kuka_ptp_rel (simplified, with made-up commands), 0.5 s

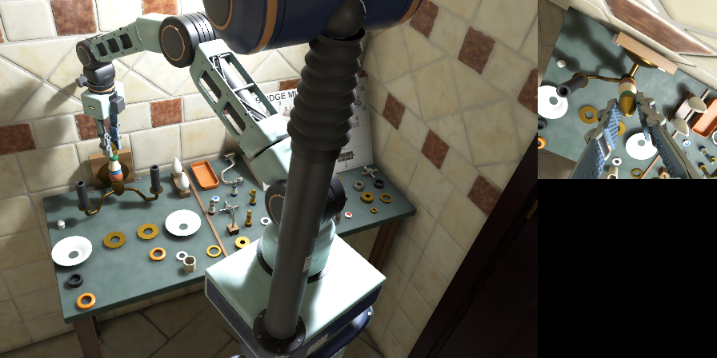R joints -4 56 8 65 -7 59 -17, 659 87 208, 0 0 -100, 48 -88 0, 25. Torso joints 423. Base. Camera -355 473 1049, 53 -52 -67, -64 -76 9

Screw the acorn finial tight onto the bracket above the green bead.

PTP_REL {A1 -6.75, A2 -0.07, A3 -12.73, A4 0.10, A5 12.48, A6 -0.12, A7 53.38}
GRIP(18.7)
